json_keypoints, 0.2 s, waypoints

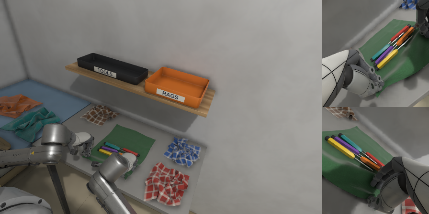R 508 -91 16, 7 1 -100, 99 8 7, 25, tips 16 31 132, 24 71 134, 6 73 134, -11 73 131. L 494 111 37, 2 0 -100, -99 11 -2, 0, tips 18 -45 135, 27 -49 134, 8 -54 136, -12 -51 131. Base. Camera 62 -352 752, 78 25 -57, 38 -91 13
{"right": {"points": [500.1, -92.1, 135.7, 485.9, -92.7, 14.5, 530.2, -89.0, 17.5], "thumb": [15.6, 31.5, 132.5], "index": [24.1, 70.9, 134.4], "middle": [6.1, 73.5, 134.5], "ring": [-11.1, 72.5, 131.4]}, "left": {"points": [491.6, 110.9, 157.5, 483.7, 112.3, 37.3, 503.6, 110.2, 37.6], "thumb": [17.5, -44.6, 134.5], "index": [27.1, -48.6, 133.8], "middle": [7.6, -54.5, 136.3], "ring": [-11.6, -51.3, 130.9]}, "base": [0.0, 0.0, 0.000]}

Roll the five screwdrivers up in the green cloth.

{"right": {"points": [505.5, -91.4, 132.6, 489.9, -92.1, 12.1, 527.4, -88.9, 13.1], "thumb": [15.0, 35.6, 131.9], "index": [23.8, 68.5, 133.7], "middle": [6.1, 71.1, 134.5], "ring": [-11.1, 69.1, 131.4]}, "left": {"points": [491.7, 110.8, 157.5, 483.8, 112.3, 37.3, 503.7, 110.2, 37.7], "thumb": [20.5, -73.4, 121.1], "index": [20.4, -37.8, 128.9], "middle": [5.7, -42.8, 130.2], "ring": [-11.6, -51.1, 130.9]}}
